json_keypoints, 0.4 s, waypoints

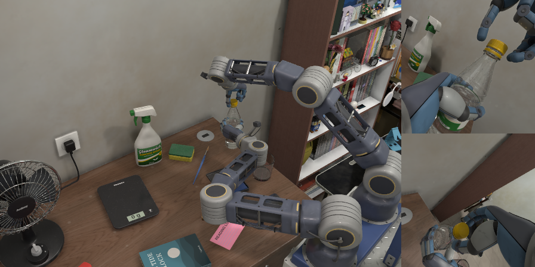R 789 -96 265, 0 1 -100, 0 -100 -1, 45, tips 13 11 104, 20 68 105, 5 67 105, -8 34 53. L 802 -114 154, 57 -81 -13, -82 -58 0, 36, tips 14 -11 104, 17 -60 104, 4 -58 106, -10 -61 102. Camera -73 1008 1263, 52 -56 -64, -72 -69 2
{"right": {"points": [788.8, -97.4, 384.5, 789.4, -64.0, 264.8, 789.1, -128.6, 264.2], "thumb": [12.6, 10.5, 104.3], "index": [20.2, 68.1, 105.4], "middle": [4.7, 67.4, 105.2], "ring": [-8.3, 33.8, 53.0]}, "left": {"points": [733.6, -16.6, 169.3, 779.7, -129.8, 154.2, 825.2, -97.6, 154.2], "thumb": [14.2, -10.7, 104.0], "index": [16.6, -59.7, 104.5], "middle": [3.8, -58.4, 105.7], "ring": [-10.1, -61.3, 102.1]}}

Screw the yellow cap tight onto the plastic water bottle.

{"right": {"points": [788.4, -100.6, 384.5, 781.5, -67.7, 264.8, 796.9, -130.7, 264.2], "thumb": [12.7, 10.6, 104.2], "index": [20.3, 68.0, 105.4], "middle": [4.4, 68.4, 105.1], "ring": [-8.3, 33.7, 55.6]}, "left": {"points": [733.9, -16.6, 168.9, 785.4, -126.0, 154.5, 819.2, -102.3, 154.4], "thumb": [14.4, -31.7, 101.0], "index": [16.7, -46.7, 101.5], "middle": [4.0, -48.4, 102.3], "ring": [-9.9, -55.7, 101.0]}}
